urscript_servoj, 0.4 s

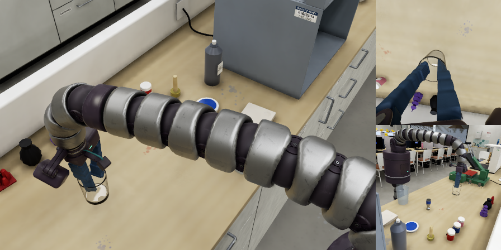R joints 4 29 -8 2 -5 28 -2, 751 69 110, 4 -9 -100, -26 96 -10, 28. Torso joints 296. Camera 152 426 1005, 41 -56 -72, -81 -59 0
servoj([0.0677, 0.5085, -0.1439, 0.0367, -0.0841, 0.4834, -0.0324])
rq_move(194)
set_torso([0.296])

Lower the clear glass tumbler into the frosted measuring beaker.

servoj([0.1529, 0.3984, -0.1602, 0.1614, 0.0240, 0.4208, -0.1206])
rq_move(187)
